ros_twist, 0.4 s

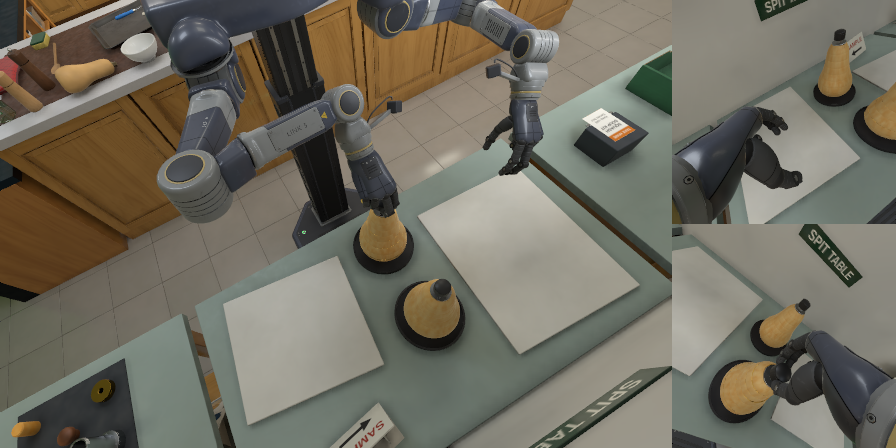R 416 -1 245, 0 1 -100, 100 0 0, 24, tips 16 27 124, 24 66 125, 6 67 124, -10 43 56, -22 42 51. L 440 308 217, -7 -35 -93, -98 18 0, 70, tips 15 -5 124, 24 -89 125, 6 -89 125, -10 -40 66, -21 -39 60. Base. Camera 757 -198 866, -48 11 -87, 45 88 -14

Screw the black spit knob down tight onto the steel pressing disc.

right_twist: {linear: {x: -0.001, y: 0.002, z: 0.000}, angular: {x: -0.02, y: 0.00, z: -0.83}}
right_gripper: {position: 0.011}
right_thumb: {thumb_x: -0.006, thumb_y: -0.037, thumb_z: 0.011}
right_index: {index_x: 0.004, index_y: 0.021, index_z: 0.007}
right_middle: {middle_x: 0.001, middle_y: 0.013, middle_z: 0.005}
right_ring: {ring_x: 0.000, ring_y: 0.000, ring_z: 0.000}
right_little: {little_x: 0.000, little_y: 0.000, little_z: 0.000}
left_twist: {linear: {x: 0.000, y: 0.001, z: 0.000}, angular: {x: 0.00, y: 0.00, z: 0.00}}
left_gripper: {position: 0.070}
left_thumb: {thumb_x: 0.000, thumb_y: 0.000, thumb_z: 0.000}
left_index: {index_x: 0.000, index_y: 0.000, index_z: 0.000}
left_middle: {middle_x: 0.000, middle_y: 0.000, middle_z: 0.000}
left_ring: {ring_x: 0.000, ring_y: 0.000, ring_z: 0.000}
left_little: {little_x: 0.000, little_y: 0.000, little_z: 0.000}
cmd_vel: {linear: {x: 0.000, y: 0.000}, angular: {z: 0.000}}
